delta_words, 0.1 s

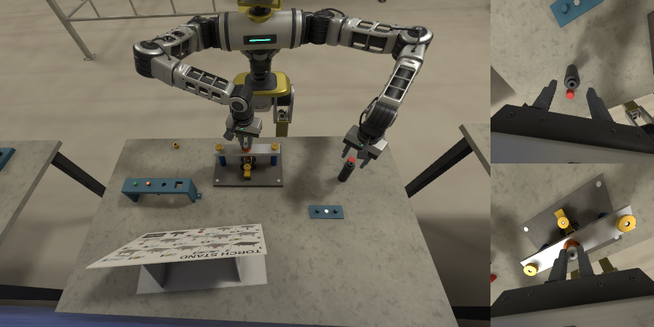R -40 640 500, 0 100 0, -95 0 30, 20. L 332 662 428, 0 100 0, -74 0 68, 57. Base. Camera 800, -6 84 54, 100 7 0

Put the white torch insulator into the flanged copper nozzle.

R down 2 tipaway 0 close 19 B500500500
